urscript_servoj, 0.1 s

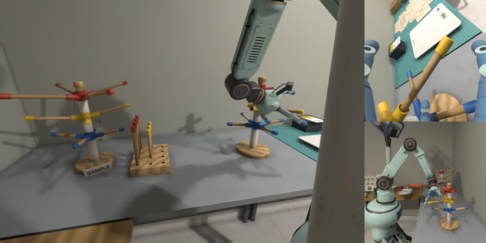R joints -8 27 124 -77 68 -41, 398 -169 223, 7 -90 -44, -32 40 -86, 142, tips 0 -82 147, 71 41 147, -71 41 147. Torso joints 285. Base. Camera -135 335 401, 93 -16 -33, -18 -98 -2
servoj([-0.1372, 0.4713, 2.1605, -1.3461, 1.1876, -0.7111])
rq_move(0)
set_thumb([0.000, -0.082, 0.147])
set_index([0.071, 0.041, 0.147])
set_middle([-0.071, 0.041, 0.147])
set_torso([0.285])
set_base([0.000, 0.000, 0.0000])

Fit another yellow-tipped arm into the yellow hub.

servoj([-0.1663, 0.4644, 2.1607, -1.3197, 1.2034, -0.7143])
rq_move(29)
set_thumb([0.000, -0.069, 0.147])
set_index([0.061, 0.035, 0.147])
set_middle([-0.061, 0.035, 0.147])
